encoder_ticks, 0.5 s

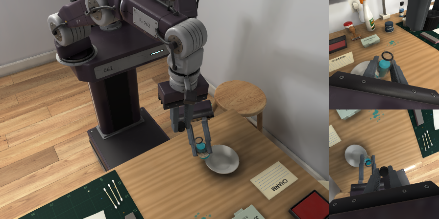R joints -14 52 45 0 84 -154, 547 -71 185, 0 0 -100, -22 -98 0, 23. L joints -21 52 114 -1 -46 -21, 589 -17 75, 81 -32 -50, -51 -80 -32, 33. Torso joints 573. Camera 935 -369 727, -60 38 -71, 54 84 0
1894,2636,2555,2048,2999,297,23,1809,2634,3348,2041,1524,1804,33,573

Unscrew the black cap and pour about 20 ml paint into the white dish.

1894,2638,2549,2048,3002,297,0,1870,2646,3314,2049,1548,1549,23,573
